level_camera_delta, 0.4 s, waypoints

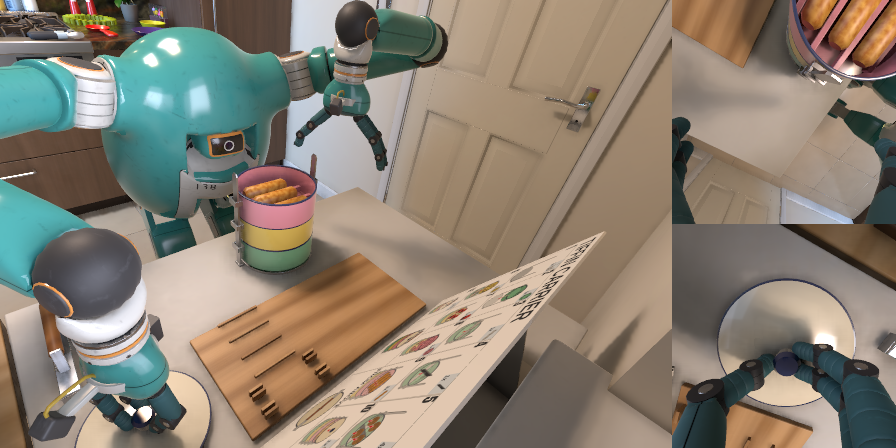R -174 453 210, 0 100 0, -94 0 33, 15, tips 0 -16 145, 12 16 146, -12 15 146. L 43 299 672, 0 100 -1, -94 0 34, 126, tips 0 91 135, 12 -90 136, -12 -91 136. Camera 1283, 7 57 82, 99 -12 0

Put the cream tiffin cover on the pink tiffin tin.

R500494500500500500485t500515494i500489496m500490496 L500500500t500500500i500499499m500500500
